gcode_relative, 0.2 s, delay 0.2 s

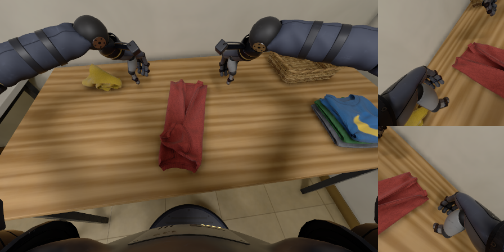R 609 -143 122, 0 0 -100, 97 25 0, 35, tips 15 22 124, 21 72 125, 4 72 125, -13 73 122, -28 74 110. L 612 182 121, 0 -1 -100, -92 39 0, 36, tips 15 -21 124, 21 -72 125, 4 -72 126, -13 -73 122, -28 -74 109. Base. Head 0 55. Camera 123 0 492, 57 0 -82, 0 -100 0

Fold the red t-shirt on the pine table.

T1 G91 G1 X-0.3 Y-0.2 Z0.0 A0.0 B0.0 C0.0 S35.3
T2 G91 G1 X1.3 Y0.4 Z0.3 A0.0 B0.0 C0.0 S35.9
